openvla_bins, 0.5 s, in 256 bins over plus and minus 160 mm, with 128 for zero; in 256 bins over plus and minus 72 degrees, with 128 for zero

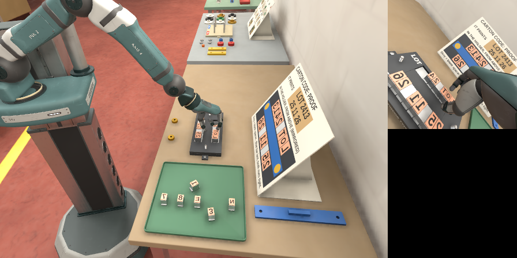R 70 -4 953, 11 80 59, 99 -12 -2, 19, tips 15 23 124, 16 70 125, 6 44 74. Base. Camera 671, -5 -77 -63

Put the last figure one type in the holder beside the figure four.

95 198 47 88 121 110 51 128 128 128 128 128 128 128 128 128 128 128 128
